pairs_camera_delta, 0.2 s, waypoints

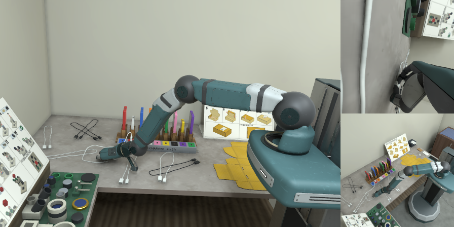R -296 205 1336, -27 26 93, -96 -3 -27, 2, tips 17 35 106, 19 59 108, 7 45 63. Base. Camera 707, 10 -93 -37

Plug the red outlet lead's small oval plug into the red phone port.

position x=+1 y=-11 z=-4 rotation rx=-2.3 ry=+0.9 rz=-0.1 grip=-2 thumb thumb_x=+3 thumb_y=+21 thumb_z=-13 index index_x=+3 index_y=-20 index_z=-13 middle middle_x=+0 middle_y=+0 middle_z=+0 | base forward=+0 left=+0 turn_left=+0.0
